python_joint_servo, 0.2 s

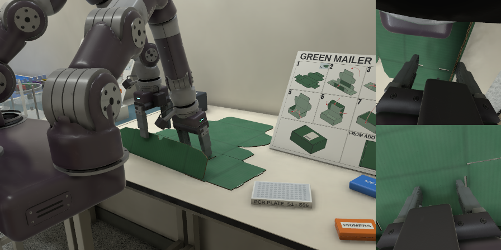R joints -21 53 -5 107 -22 14 44, 498 -44 17, 23 -1 -97, -5 -100 0, 70. L joints -16 38 4 107 -1 29 -76, 454 74 72, 4 0 -100, -100 6 -5, 77. Torso joints 726. Base. Camera -295 -754 448, 69 65 -32, 67 -74 -6
right.servo_j([-0.363, 0.931, -0.092, 1.862, -0.381, 0.246, 0.770])
right.gripper.move(0.070)
left.servo_j([-0.287, 0.670, 0.066, 1.859, -0.017, 0.503, -1.332])
left.gripper.move(0.077)
torso.move(0.726)
base.move(0.000, 0.000, 0.000)

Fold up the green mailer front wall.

right.servo_j([-0.360, 0.954, -0.084, 1.851, -0.392, 0.231, 0.776])
left.servo_j([-0.303, 0.573, 0.074, 1.952, -0.014, 0.522, -1.319])
torso.move(0.725)
